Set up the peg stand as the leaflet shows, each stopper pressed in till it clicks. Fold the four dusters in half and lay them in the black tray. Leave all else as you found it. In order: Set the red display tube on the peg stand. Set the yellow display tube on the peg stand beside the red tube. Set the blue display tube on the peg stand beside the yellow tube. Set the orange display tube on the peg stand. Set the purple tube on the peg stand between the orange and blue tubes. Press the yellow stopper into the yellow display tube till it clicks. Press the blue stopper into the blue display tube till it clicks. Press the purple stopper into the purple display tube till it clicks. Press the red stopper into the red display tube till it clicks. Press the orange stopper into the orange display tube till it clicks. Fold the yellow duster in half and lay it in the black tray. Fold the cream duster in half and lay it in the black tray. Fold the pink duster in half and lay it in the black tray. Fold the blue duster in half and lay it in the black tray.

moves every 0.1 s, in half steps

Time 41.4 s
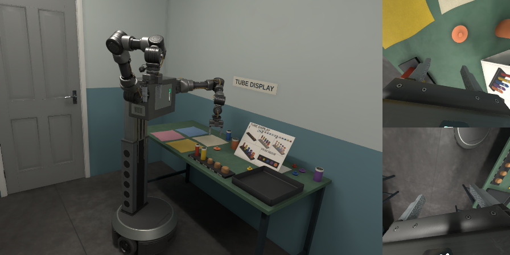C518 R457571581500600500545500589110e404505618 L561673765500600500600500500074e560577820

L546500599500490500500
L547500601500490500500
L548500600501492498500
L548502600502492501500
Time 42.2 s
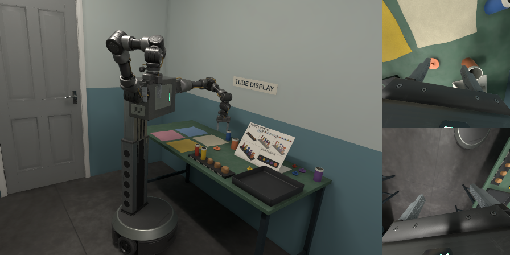C518 R457571581500600500545500589110e404505618 L580674805500600500599500513074e545580847

L548500600500490500500
L548502600500492500500e483498521
L548502600502490501500
L548500600503490499500
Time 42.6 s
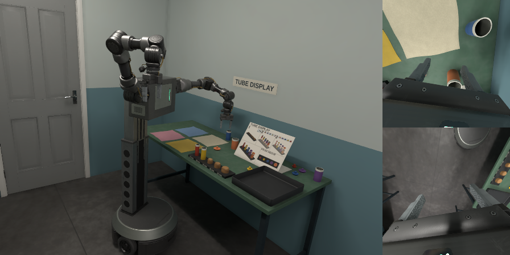C518 R457571582500600500545500589110e404504618 L589674824499600499598501519074e541580851

L548502600501490498500
L546504599501490498500
L542514588501492498500
L534532570503494499500
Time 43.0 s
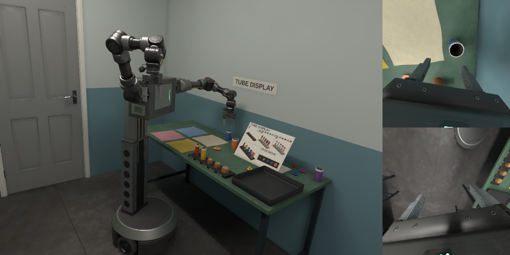C518 R457571582500600500545500589110e404504618 L597675841500600499597500525074e542582850

L524554547
L512574522502498501500
L503582508
L500576500
